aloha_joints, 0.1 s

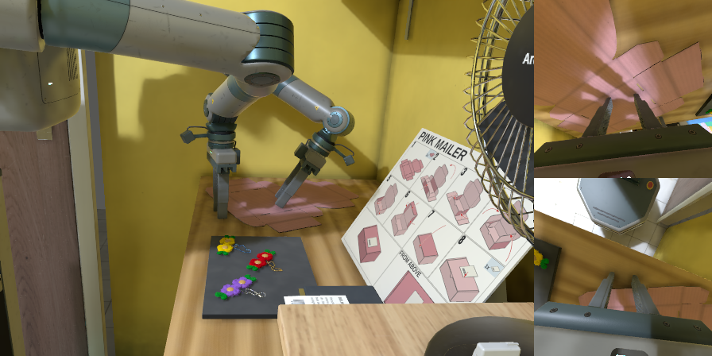R joints 85 -14 -115 92 -97 66 -84, 414 197 12, 0 0 -100, -22 97 0, 40. L joints 79 29 -107 66 -74 93 30, 577 272 18, -53 5 -85, -10 -99 0, 50. Torso joints 749. Base. Camera 426 -819 416, 10 95 -30, 100 -9 5
[1.375, 0.513, -1.863, 1.160, -1.286, 1.626, 0.517, 0.39, 1.476, -0.247, -2.012, 1.601, -1.693, 1.156, -1.473, 0.31, 0.749, 0.000, 0.000, 0.000]

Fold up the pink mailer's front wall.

[1.368, 0.511, -1.864, 1.153, -1.289, 1.617, 0.511, 0.39, 1.473, -0.248, -2.014, 1.595, -1.694, 1.155, -1.476, 0.31, 0.748, 0.000, 0.000, 0.000]
